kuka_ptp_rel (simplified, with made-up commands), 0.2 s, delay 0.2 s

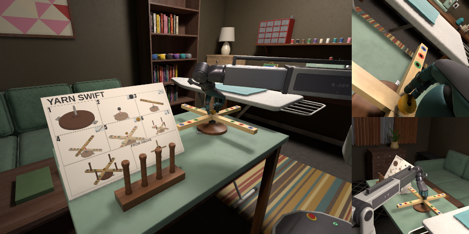R joints -31 92 193 -32 -110 116, 639 235 101, 0 0 -100, -2 -100 0, 38, tips 15 21 122, 23 74 123, 7 74 123, -8 30 77, -18 32 69. Torso joints 543. Base. Camera 68 926 400, 73 -58 -36, -62 -79 0

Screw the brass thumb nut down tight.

PTP_REL {A1 0.66, A2 0.06, A3 -45.7, A4 0.52, A5 14.36, A6 -19.19}
GRIP(38.4)
